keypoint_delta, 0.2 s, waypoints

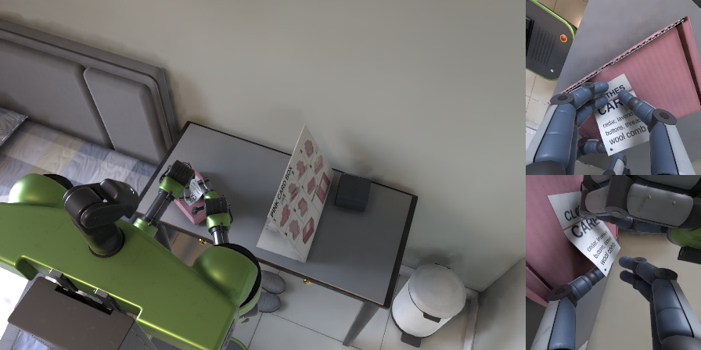R -205 1513 941, -36 35 87, -26 -93 26, 17, tips 0 -18 145, 12 16 147, -12 16 146. L -282 1543 929, -6 100 -4, -7 3 100, 13, tips 0 15 145, 12 -15 147, -12 -14 147. Base. Camera 1633, 1 84 55, 100 -1 0

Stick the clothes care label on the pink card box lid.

R504500502499496501501504499t500504498i500500500m500500500 L499515499497501509499497479t500515504i500500500m500499500 B500500500
